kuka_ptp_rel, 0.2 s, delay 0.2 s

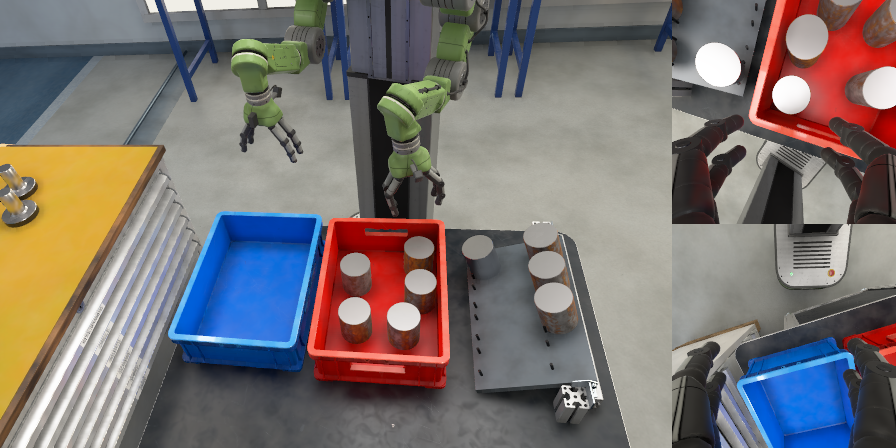R joints -4 -60 93 85 106 164 19, 344 -181 1007, 0 0 -100, 0 100 0, 126, tips 18 -74 147, 18 74 147, -18 74 147, -18 -74 147. L joints -5 -47 73 90 109 148 -118, 369 218 959, 7 17 -98, 53 -84 -11, 87, tips 18 54 147, 18 -50 147, -18 -50 147, -18 50 147. Torso joints 767. Base. Camera 1189 454 1798, -60 -34 -73, -40 91 -10

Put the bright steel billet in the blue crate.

L: PTP_REL {A1 1.67, A2 1.73, A3 -1.94, A4 -0.01, A5 -1.87, A6 -0.59, A7 5.48}
L: GRIP(64.8)
L: SET_thumb({thumb_x 0.0, thumb_y -4.1, thumb_z 0.0})
L: SET_index({index_x 0.0, index_y -5.4, index_z -1.0})
L: SET_middle({middle_x 0.0, middle_y -5.4, middle_z -1.0})
L: SET_ring({ring_x 0.0, ring_y 5.4, ring_z -1.0})
